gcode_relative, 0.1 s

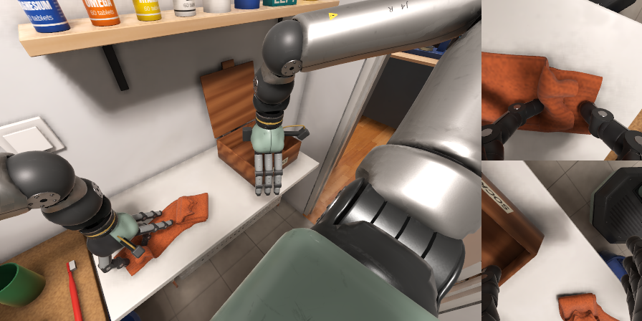R 328 -374 978, 1 0 -100, -75 66 0, 126, tips 0 -76 145, 23 75 146, 0 74 147, -23 74 147. L 441 -21 861, 1 -6 -100, -18 98 -6, 37, tips 0 28 145, 23 -100 132, 0 -27 146, -23 -102 130. Base. Camera 111 -61 1366, 50 -52 -69, -72 -70 0

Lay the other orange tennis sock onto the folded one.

T2 G91 G1 X0.2 Y-1.1 Z0.4 A0.0 B0.0 C0.0 S29.0
T2 M100 (thumb) 0.0 -2.0 0.0
T2 M100 (middle) 0.0 2.3 0.0
